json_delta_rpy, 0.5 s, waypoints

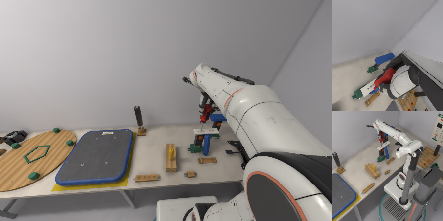R 532 -130 1141, -2 0 -100, 50 -87 -1, 35, tips 28 37 176, 33 95 178, 8 92 177, -15 61 80, -31 60 72. Base. Camera 26 150 1566, 79 -5 -62, -7 -100 0

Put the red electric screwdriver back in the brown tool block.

{"arm": {"position": {"x": -1.0, "y": -0.8, "z": -2.3}, "rotation": {"roll": 0.0, "pitch": -0.3, "yaw": 3.2}, "grip": 0.14, "thumb": {"thumb_x": 3.8, "thumb_y": 43.6, "thumb_z": -16.6}, "index": {"index_x": -2.6, "index_y": -23.4, "index_z": -7.6}, "middle": {"middle_x": -1.0, "middle_y": -16.6, "middle_z": -6.9}, "ring": {"ring_x": -0.4, "ring_y": 0.5, "ring_z": -0.4}, "little": {"little_x": 0.7, "little_y": -0.1, "little_z": 0.0}}, "base": {"forward": -0.1, "left": 0.1, "turn_left": 0.0}}
